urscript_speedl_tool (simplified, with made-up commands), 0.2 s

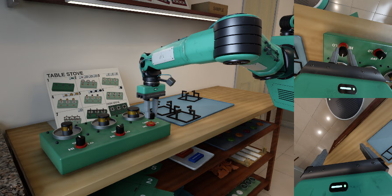R 775 86 1220, 0 100 0, -100 0 -8, 110. L 17 272 812, 0 100 -1, -77 -1 -64, 28. Base. Camera 381, 0 24 97, 100 0 0

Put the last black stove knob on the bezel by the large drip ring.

right: speedl(in_tool([0.000, 0.000, 0.000, 0.00, 0.00, 0.00]), a=5)
right: rq_move(0)
left: speedl(in_tool([0.001, 0.001, 0.021, 0.00, 0.01, -0.04]), a=5)
left: rq_move(255)
set_base([0.000, 0.000, 0.00])
